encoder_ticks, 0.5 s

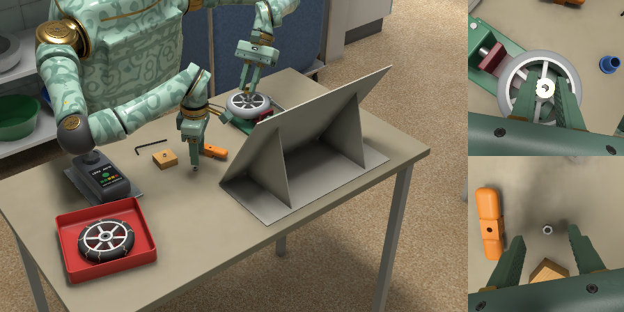R joints 84 34 -69 109 126 -131 -92, 484 -136 874, -1 1 -100, 51 -86 -1, 50. L joints 84 59 -67 130 -109 79 -33, 433 124 932, 11 -56 -82, -98 -19 0, 21. Torso joints 220. Camera 1387 -1023 1799, -53 60 -60, 76 65 -1
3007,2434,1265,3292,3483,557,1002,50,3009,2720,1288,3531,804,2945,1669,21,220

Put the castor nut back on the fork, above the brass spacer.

2990,2440,1262,3306,3462,562,1003,26,3009,2720,1288,3531,804,2945,1669,0,220
